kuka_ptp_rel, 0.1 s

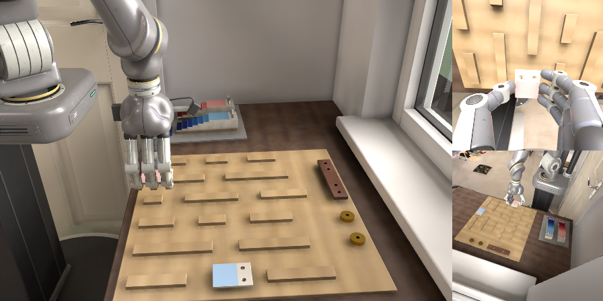R joints 47 10 21 140 -18 35 58, 361 -154 79, 0 -2 -100, 8 -100 2, 46, tips 0 -36 176, 30 33 178, 0 33 178, -30 33 177. Torso joints 652. Camera 549 -877 548, -5 86 -50, 100 4 -2

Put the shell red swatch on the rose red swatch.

PTP_REL {A1 -1.88, A2 -1.23, A3 1.29, A4 -0.11, A5 0.92, A6 1.60, A7 1.15}
GRIP(31.1)
